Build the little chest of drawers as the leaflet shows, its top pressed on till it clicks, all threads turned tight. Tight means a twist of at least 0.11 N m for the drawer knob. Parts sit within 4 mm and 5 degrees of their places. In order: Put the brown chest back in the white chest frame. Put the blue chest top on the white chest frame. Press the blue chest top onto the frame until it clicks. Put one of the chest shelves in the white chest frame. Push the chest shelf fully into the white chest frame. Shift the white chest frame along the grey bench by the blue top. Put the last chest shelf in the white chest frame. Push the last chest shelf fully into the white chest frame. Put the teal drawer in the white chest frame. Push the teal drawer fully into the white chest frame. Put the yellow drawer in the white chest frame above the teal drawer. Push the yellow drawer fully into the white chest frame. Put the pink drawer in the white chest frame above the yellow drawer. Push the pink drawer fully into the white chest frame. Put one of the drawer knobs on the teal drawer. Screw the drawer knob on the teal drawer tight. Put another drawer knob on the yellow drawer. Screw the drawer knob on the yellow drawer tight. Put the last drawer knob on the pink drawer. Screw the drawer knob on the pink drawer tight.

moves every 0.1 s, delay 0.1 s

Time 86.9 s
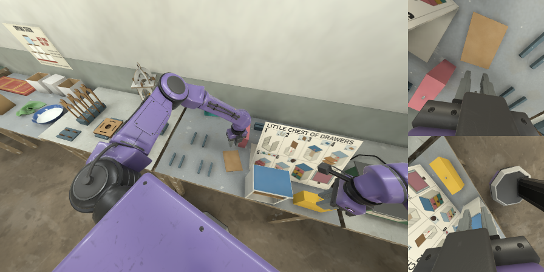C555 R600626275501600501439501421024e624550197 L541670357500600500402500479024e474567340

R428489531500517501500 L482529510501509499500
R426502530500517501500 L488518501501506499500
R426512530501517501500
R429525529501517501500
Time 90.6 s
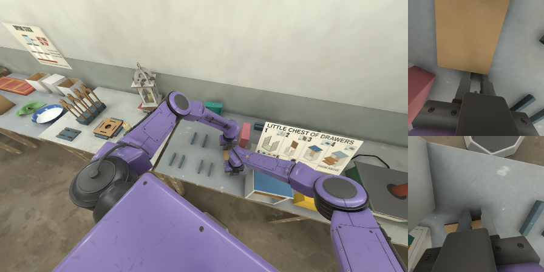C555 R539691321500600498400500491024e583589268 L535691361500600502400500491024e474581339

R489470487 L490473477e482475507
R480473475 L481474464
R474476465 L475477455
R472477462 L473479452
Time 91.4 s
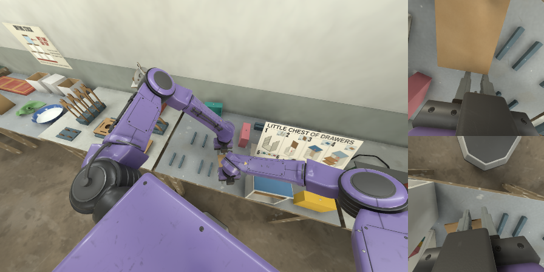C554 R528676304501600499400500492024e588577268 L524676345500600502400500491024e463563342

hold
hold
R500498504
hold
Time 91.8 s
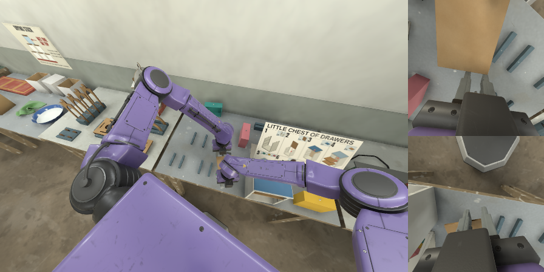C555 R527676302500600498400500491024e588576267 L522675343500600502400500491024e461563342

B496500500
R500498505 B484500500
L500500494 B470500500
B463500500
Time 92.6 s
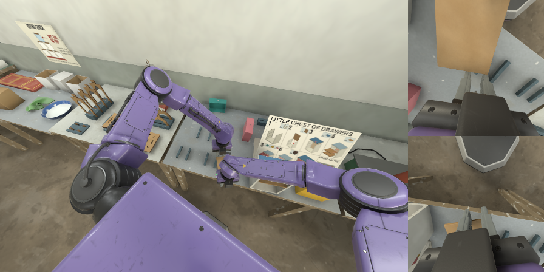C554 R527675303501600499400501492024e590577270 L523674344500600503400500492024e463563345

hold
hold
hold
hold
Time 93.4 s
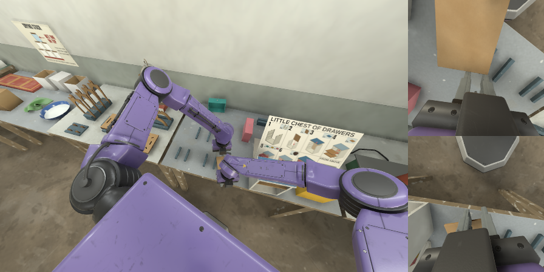C555 R526676302500600498400500491024e588576267 L522676342499600502400500491024e461563341

hold
hold
hold
hold
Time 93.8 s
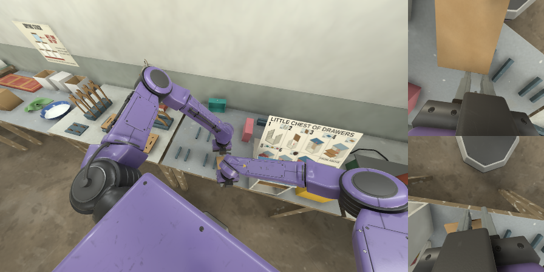C555 R527676302500600498400500492024e588576268 L522675343500600502400500491024e462563342

hold
R501498503502499500500 L500500492498499500500
R507498492502494500500 L500500481498495500500
R515499480502488500500 L500501467498489500500
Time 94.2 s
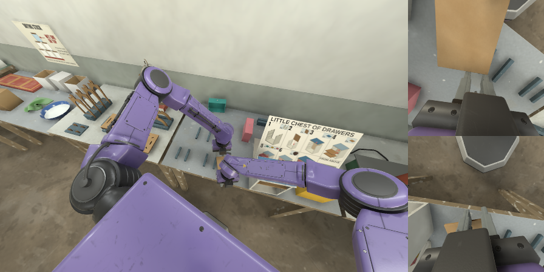C555 R527676302500600498400500491024e588576268 L522675342500600502400500491024e462563342

R524499465502482500500 L501501450498482499500
R530500455502477501500 L501501437498477499500e522490494
R534500450503474501500 L502501430498474500500e528491492
R536500450502473501500 L504502426498473500500e534495490
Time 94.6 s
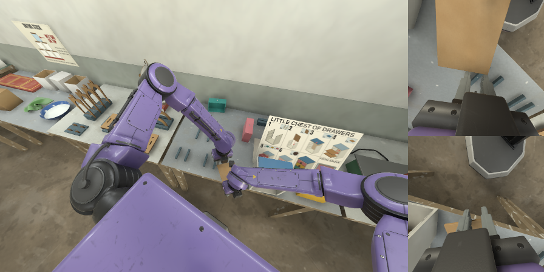C555 R534676289500600498404500471024e595573263 L522676328500600502404501471024e466559341

R538501453502473500500 L507502427498473500500e540497487
R540501455502473500500 L511503427498473499500e544500484
R543502459502473500500 L516503428498473499500e545505482
R546502462502473500500 L521504430498474499500
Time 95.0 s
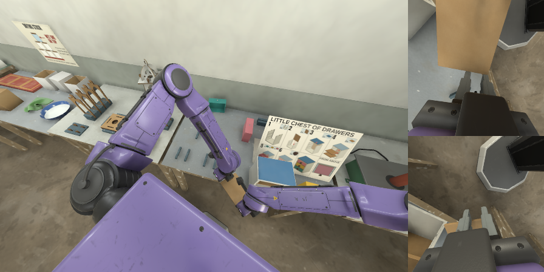C555 R548677273501600499417500444024e606567255 L524677306499600502418501443024e478558337

R551503469501473500500 L529504435498474499500
R556503477501473501500 L536504441498474499500
R561502488501473501500 L544503452498473499500e540515473
R564501499501473501500 L550501462498473499500e534516474
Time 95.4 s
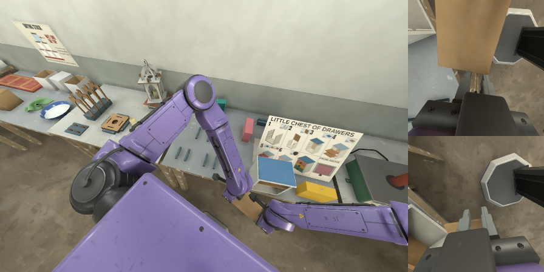C555 R566678262501600499438500421024e613559245 L533678287499600502438501421024e494560329

R563499509501475500500 L552499472498475498500e526514478
R557497516501477500500 L549497481498477498500e521513481
R541496519502484501500 L538496493498484498500e512507488
R524496519502490501500e496490501 L526496501498490498500e504505496
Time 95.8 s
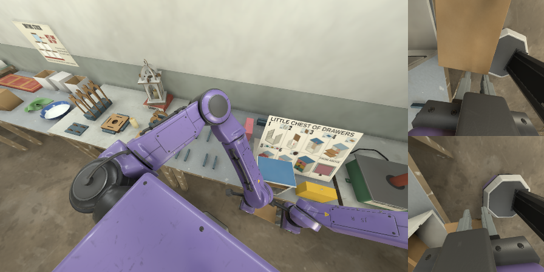C555 R586679264501600499463499407024e615550238 L548679279498600502463501407024e504565321

R509498514 L515498504
hold
hold
hold
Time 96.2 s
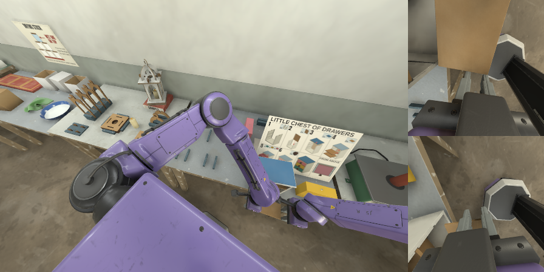C555 R591678267501600500468500405024e614548238 L552678280498600501468500405024e506566319

hold
R502498502502496501500 L508498494501496498500
R507497503504493500500 L512497490503493497500
R507497503504493500500 L512497490
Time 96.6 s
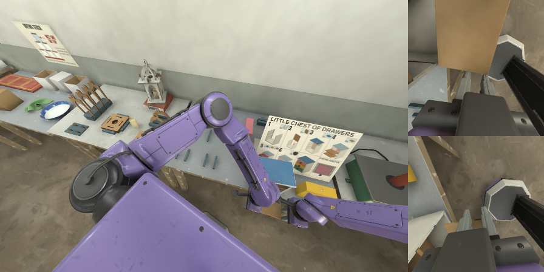C555 R592678268501600500470501405024e614548238 L553678279499600501470501405024e506566319

R503498501
L506498496500499498500
hold
hold
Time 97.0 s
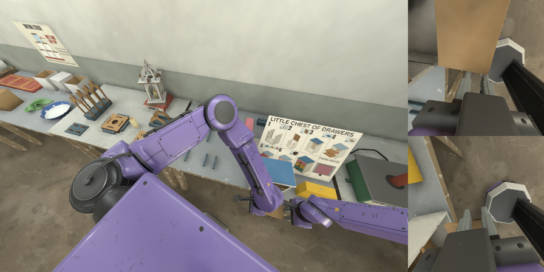C554 R594678268502600503475504403024e614547237 L554678278500600504475504403024e508565316

hold
hold
R497498505 L504497502499500499500
R497496510 L505496506
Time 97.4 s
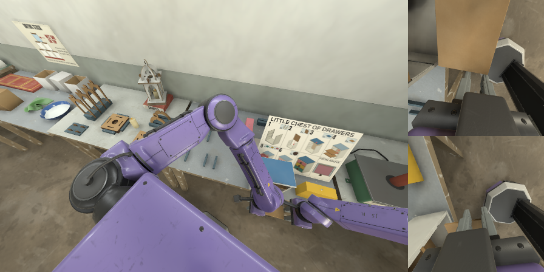C555 R595677268502600503475504403024e614547237 L554678278500600504475504403024e509565316

R497496512 L505496509
R497497511 L505497508
R497500507 L505499505
R497502505 L505501502
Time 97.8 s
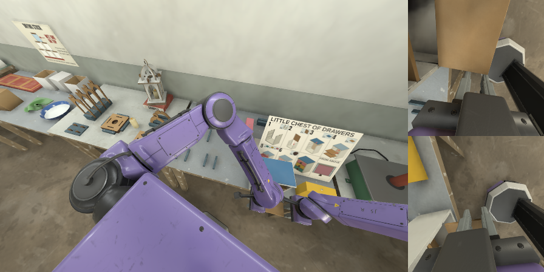C555 R595677271502600503475503403024e614546237 L555677280499600504475503403024e508565317

R497503503 L504502500
R496503503 L504502500
R496502503 L504502500
R496502503 L503502500
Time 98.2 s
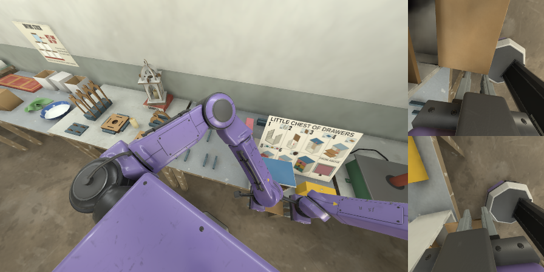C555 R595678272502600503475504403024e614547238 L555678281499600504475503403024e507565318

R495499503500500501500 L503500500499500498500
R494496503500500500500 L502498500499500497500
R494494504 L502497501
R494495504500500499500 L502497501499500496500
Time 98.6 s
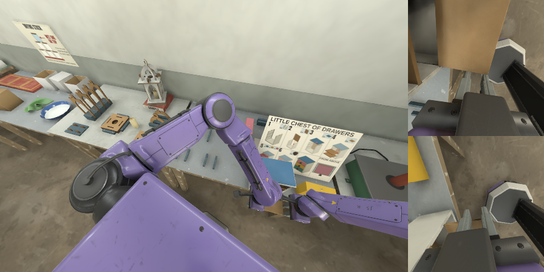C555 R595678272503600503475503403024e613548239 L555678282500600503475503403024e507566318

R495497504501500501500 L503497501499500498500
R496500504 L503498501500500499500
R496502504502499504500 L504498501500500501500
R497503504 L504498500501500501500
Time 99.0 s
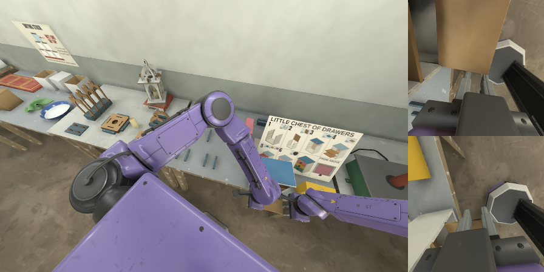C555 R595677273504600503475503403024e613547240 L555678283501600503476503403024e506565319

R497503504502499505500 L504498500500500502500
R497503504 L505499500
R497501504501499503500 L505499500500499500500e499503501
R498499505500498501500 L505499500500498498500
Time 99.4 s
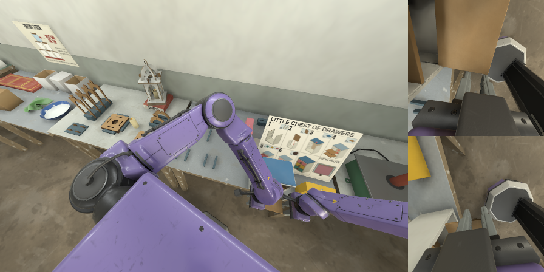C555 R595678274501600504476504403024e614548239 L555678283498600504476503403024e507565318

R499497506500497500500 L506498501500497497500
R500497507500497499500 L507498501499497497500
L506499500499498497500
hold
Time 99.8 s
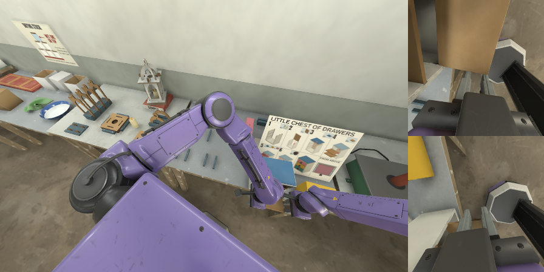C555 R596677275502600503479503402024e613548239 L556677283499600504479503402024e507565318

L504499499
R496499501
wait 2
R497499505 L505499503
R497499509 L505499507
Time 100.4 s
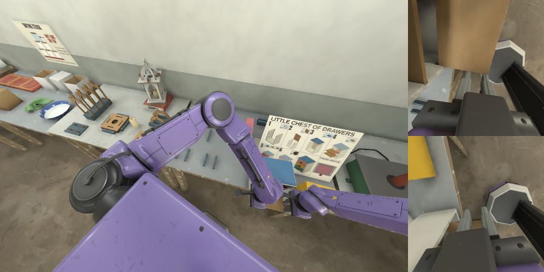C555 R597677276503600503480504402024e613548239 L556677283499600503480503402024e507565318

R497499509 L505499507
hold
R496499503 L504499501
hold
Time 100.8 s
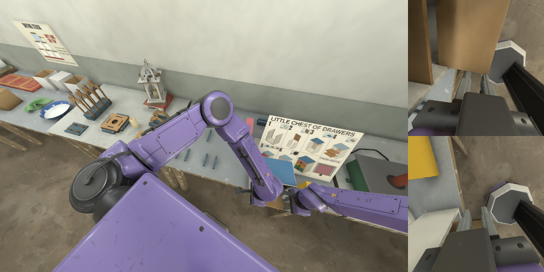C555 R597677278503600503480503402024e613548240 L556677285499600503480503402024e506565319

hold
R501500501501500502476 L500499500
R504500499 L495498500
R504500491 L493489497
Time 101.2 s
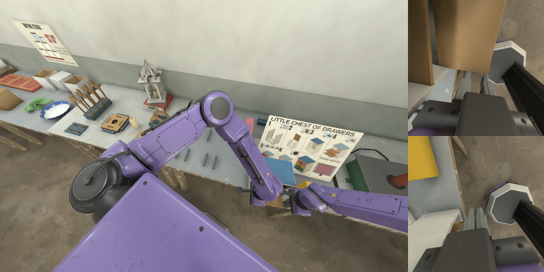C555 R597677278502600503480504402000e613548240 L556677286500600503480503402024e506565319

R503500479 L492477495e493480504
R498500468 L500458496e490472505
R493501462 L509444499e488468504
R485502469505500498500 L518440505e488470503
